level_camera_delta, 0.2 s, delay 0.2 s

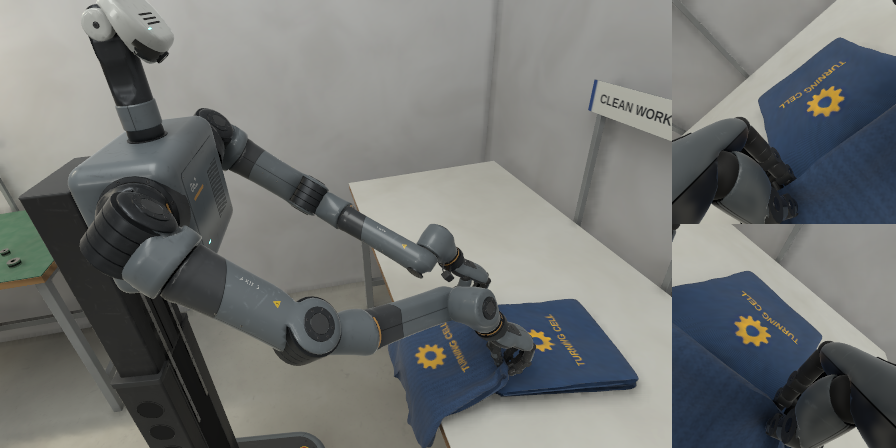R 300 760 622, -6 100 0, 99 5 11, 2, tips 18 34 124, 24 53 126, 6 52 125, -13 47 121. L 283 760 820, -4 100 -1, -99 -4 -9, 5, tips 13 -32 124, 24 -52 126, 6 -54 125, -13 -50 122. Base. Camera 1655, -5 51 86, 99 11 0

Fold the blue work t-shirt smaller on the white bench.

R502500500500503500498t501521492i499487494m500494497r500500500 L508500499500503501495t506478492i499512495m500508496r501502498 B500500500
